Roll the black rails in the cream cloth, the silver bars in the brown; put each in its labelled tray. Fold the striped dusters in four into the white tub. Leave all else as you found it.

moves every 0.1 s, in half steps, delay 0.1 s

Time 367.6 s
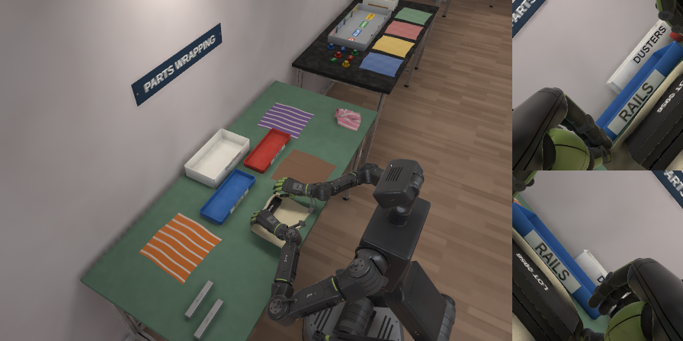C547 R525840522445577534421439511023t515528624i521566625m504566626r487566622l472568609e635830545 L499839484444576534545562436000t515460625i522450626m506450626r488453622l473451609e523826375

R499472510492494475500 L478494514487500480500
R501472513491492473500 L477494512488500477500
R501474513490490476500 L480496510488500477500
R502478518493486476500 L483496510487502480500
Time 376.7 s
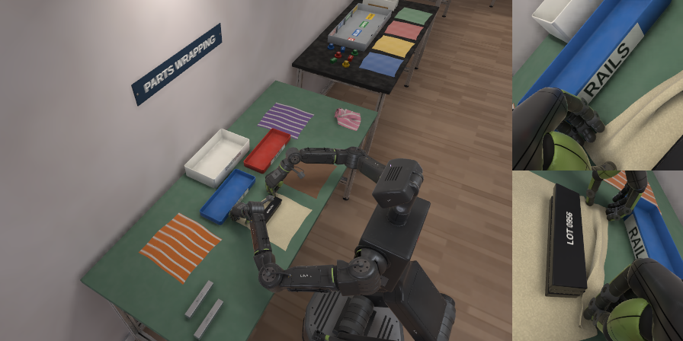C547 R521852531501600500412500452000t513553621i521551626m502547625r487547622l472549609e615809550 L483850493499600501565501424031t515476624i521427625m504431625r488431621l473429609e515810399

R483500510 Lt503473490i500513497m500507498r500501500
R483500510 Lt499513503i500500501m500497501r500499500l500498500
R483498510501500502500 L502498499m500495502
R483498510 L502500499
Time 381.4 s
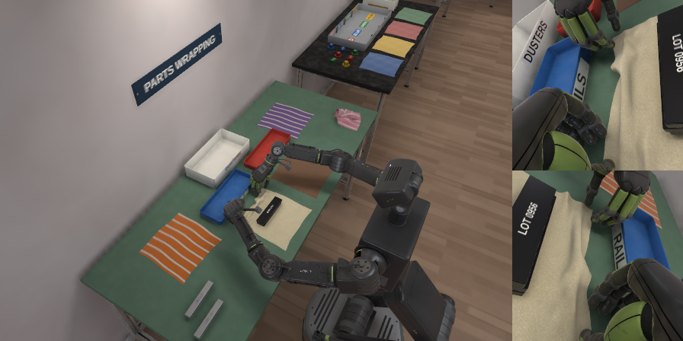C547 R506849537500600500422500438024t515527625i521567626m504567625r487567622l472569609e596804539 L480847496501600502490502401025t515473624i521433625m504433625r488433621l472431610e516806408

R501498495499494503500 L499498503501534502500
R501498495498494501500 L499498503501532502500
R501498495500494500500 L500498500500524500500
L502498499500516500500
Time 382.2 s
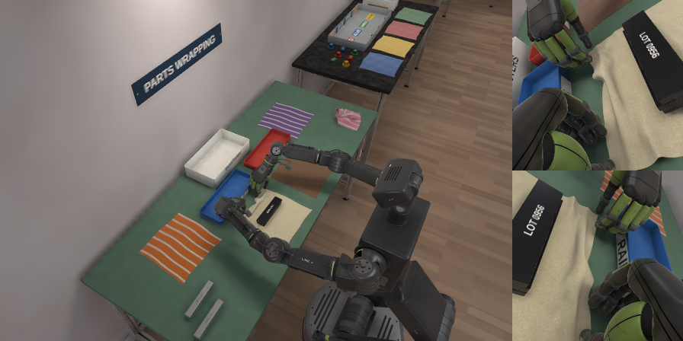C547 R506849536499600500425499434024t515527625i521567626m504567625r487567622l472569609e594803538 L480847497501600502463502407025t515473624i521433625m504433625r488433621l472431610e519800421

hold
hold
L505498497
L507498496
hold
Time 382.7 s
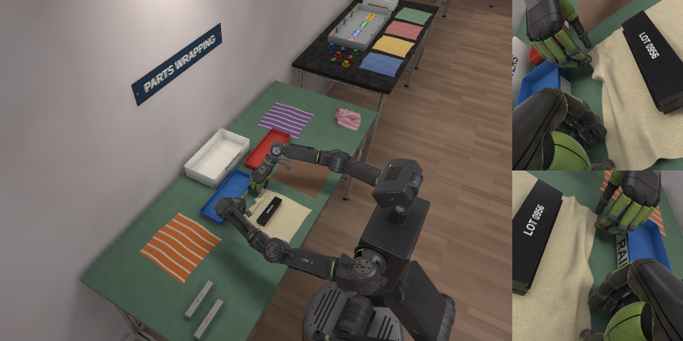C547 R506849536499600500425499434024t515527625i521567626m504567625r487567622l472569609e594803538 L480848497501600502463502407025t515473624i521433625m504433625r488433621l472431610e519801420

hold
hold
R503500498500492500500 L502500496
R504504495500486500500 L502502496
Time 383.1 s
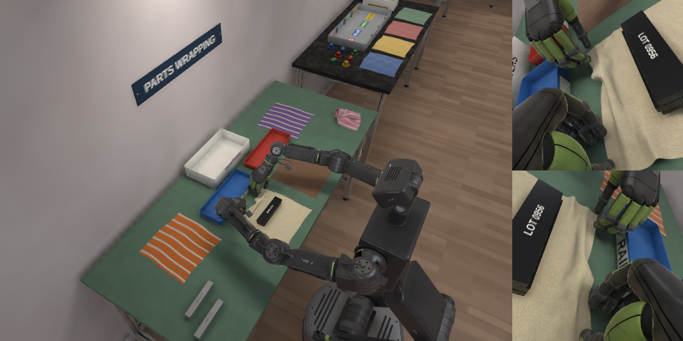C547 R506850536499600500426499433024t515527625i521567626m504567625r487567622l472569609e595803538 L480848497501600502463502407025t515473624i521433625m504433625r488433621l472431610e519801420

R504504495500484500500 L502504496
R502504496500484500500 L503504498
R503502498500490500500 L503502498501498502500
hold
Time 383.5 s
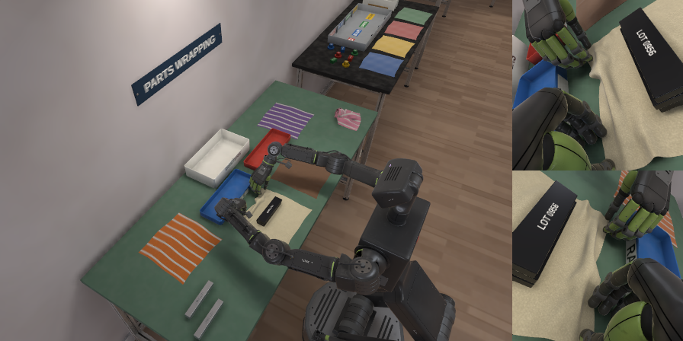C547 R506851536499600499434499425024t515527625i521567626m504567625r487567622l472569609e591802535 L480849497501600502463502407025t515473624i521433625m504433625r488433621l472431610e519802420

L503498498500500500500
hold
L503496498
hold
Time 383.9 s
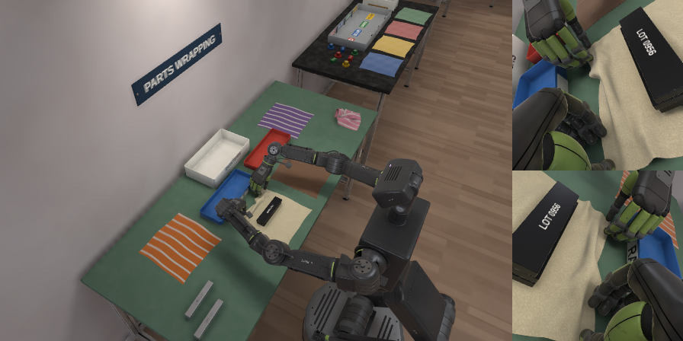C547 R506851536499600499434499425024t515527625i521567626m504567625r487567622l472569609e591802534 L480849497501600502464502407025t515473624i521433625m504433625r488433621l472431610e519802419

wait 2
R505496497
hold
R503498498
hold
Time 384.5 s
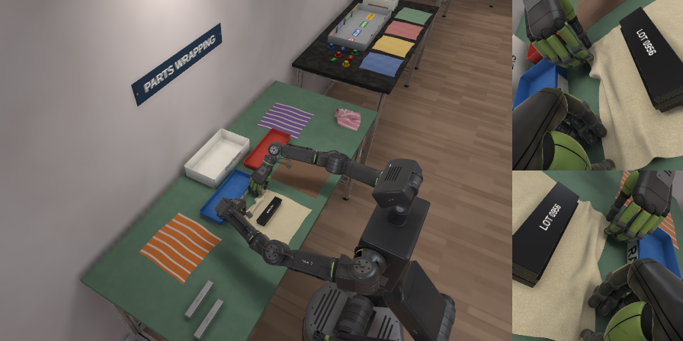C547 R506851536499600499434499425024t515527625i521567626m504567625r487567622l472569609e591802535 L480849497501600502464502407025t515473624i521433625m504433625r488433621l472431610e519802419

hold
L503500498
R503502498 L503502498
R503506498 L503504498
R503506498 L503504498
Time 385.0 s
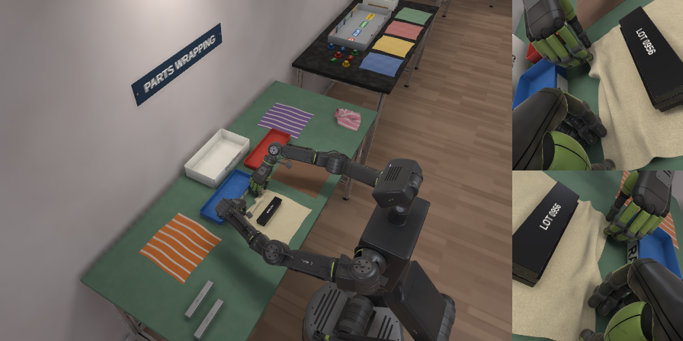C547 R506851536499600499434499425024t515527625i521567626m504567625r487567622l472569609e591803535 L480850497501600502464502407025t515473624i521433625m504433625r488433621l472431610e519802419

R501504497 L503506498
R501506497 L503508498
R502508499
hold
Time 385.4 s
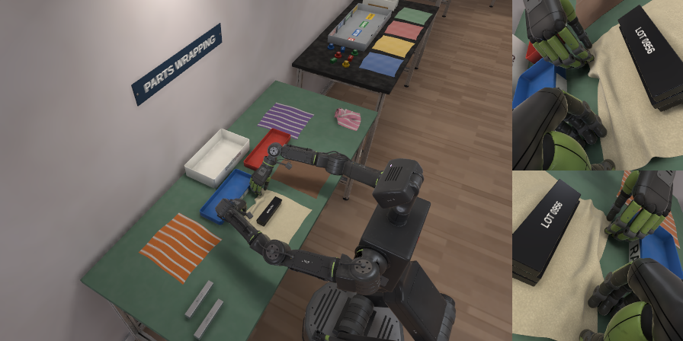C547 R506852536499600499434499425025t515527625i521567626m504567625r487567622l472569609e590803534 L480850497500600502464502407025t514474624i521433625m504433625r488433621l472431610e519802420

hold
Lt501499501
hold
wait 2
R503508498502500499500t499500499i499500499 Lt501500500
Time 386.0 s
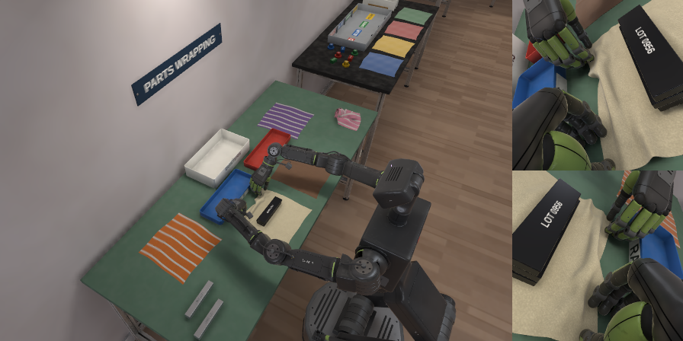C547 R506852536499600500434499425024t515527625i521567626m504567625r487567622l472569609e590803534 L480850496500600502464502407024t515473625i521433625m504433625r488433621l472431610e519802420

hold
L502508499498500501500
Ri500501500 Lt501500500
Rt501504500i500499500m500498500r500495500l500495500
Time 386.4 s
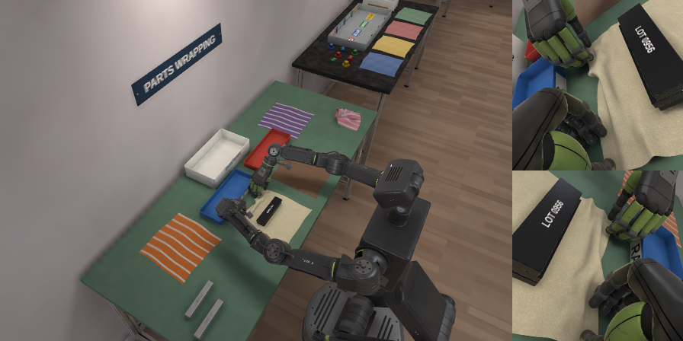C547 R506853536500600500434500425025t515526624i520566625m504566625r487567622l472569609e590803534 L480850497499600501464501407024t515473625i521433625m504433625r488433621l473431610e519802420

Rt501512498i500495499m500496499
Rt502521494i500490498m500494498
R502506499t502519494i500491498m500495498r501497500l500497500 Ll500499499
Rt501507498i500496499m500497499r500497500l500497500
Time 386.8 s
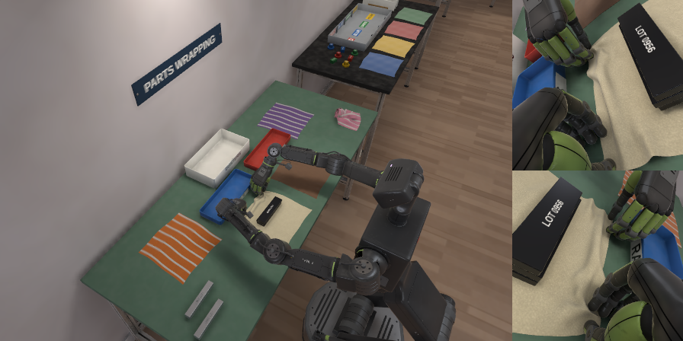C547 R506853536500600500434500425005t516541620i520560623m504562624r487563622l472564609e590803534 L480850497499600501464501407025t516473625i521433625m504433625r488433621l473431609e519802421

Rt500496502i500501501m500499501r500496500l500497500
Rt499492503i500503501m500500501
Rt499492503i500503502l500498500 L503508498499500498500l500500501
Rt499494503r500498500l500498500
